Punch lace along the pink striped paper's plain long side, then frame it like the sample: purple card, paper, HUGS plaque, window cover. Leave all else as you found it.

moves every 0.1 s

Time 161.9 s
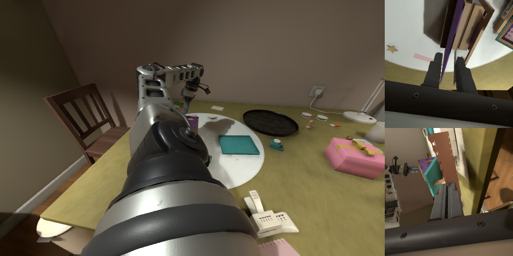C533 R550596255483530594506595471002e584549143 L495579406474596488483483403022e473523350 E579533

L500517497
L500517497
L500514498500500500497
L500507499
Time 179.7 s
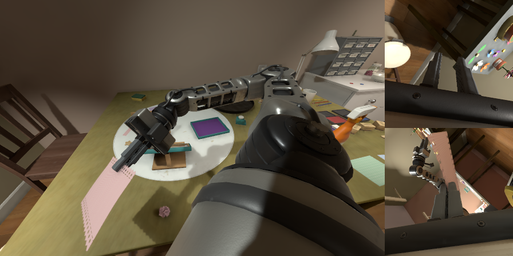C538 R466556285449528419553585495002e565531341 L364576185441578480437440450024e420539128 E443538

R521499561485525499500
R520504561488529501500e552515458
R519508561491531502500e546515456
R520511560495533503500e538513455
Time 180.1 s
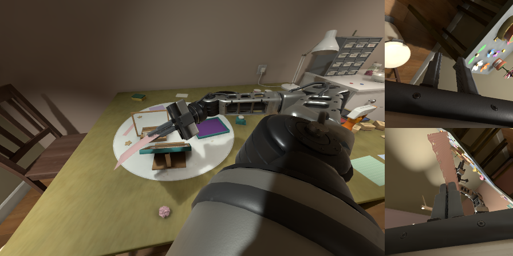C538 R477557315415513449539581456002e588538323 L364576185441578480438440450024e420539128 E443538

R521515559499534502500e532509456
R522518556502534501500e525511458
R524520555504533499500e519511462
R527521554506533497500
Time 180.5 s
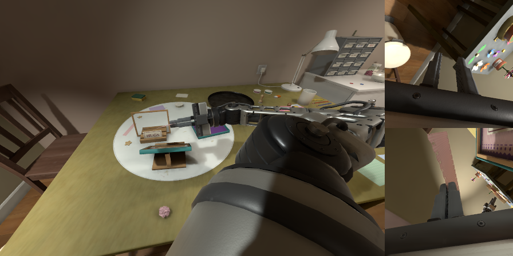C538 R487565340401513497513583446002e600542305 L364576185441578480438440450024e420539128 E443538

R530523553508533495500
R532524550509532493500
R534525548509531491500
R537526547509530489500
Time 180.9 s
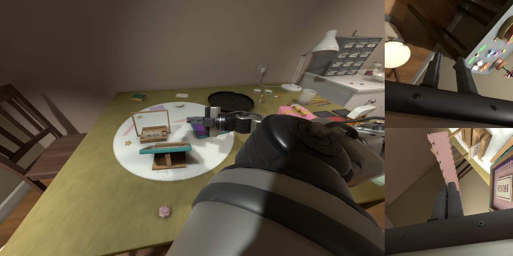C538 R502576362413521545499589455002e603546293 L364576185441578480438440450024e420539128 E443538

R540527545509530487500
R542527542509530486500
R543527540508529485500
R542525536507527484500
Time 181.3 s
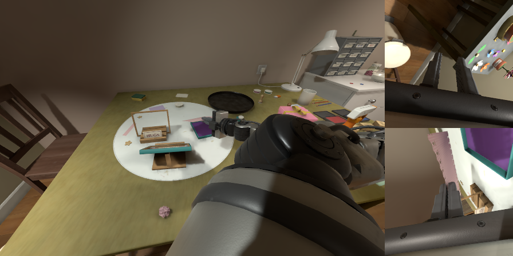C538 R521588380447529580502594467002e603550291 L364576185441578480438440450024e420539128 E443538

R538522531506524485500
R528516522505517490500
R517509514503511494500
R508504507501506497500
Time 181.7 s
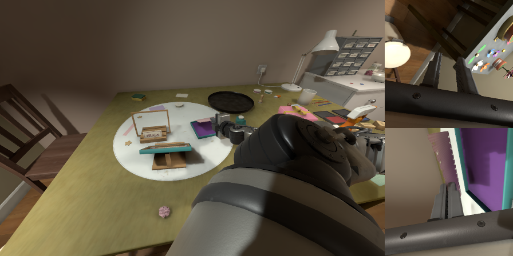C538 R531594388469530591508596472002e601553295 L364576185441578480438440450024e420539128 E443538

hold
hold
hold
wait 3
R500506500
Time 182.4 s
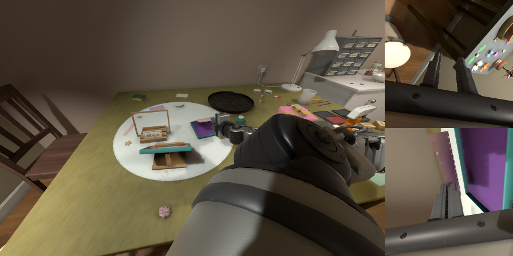C538 R531594388471530591508595471002e600553296 L364576185441578480438440450024e420539128 E443538

R500512500499500499500
R500515500497500498500
R501516499495500498500
R502518497489500496500
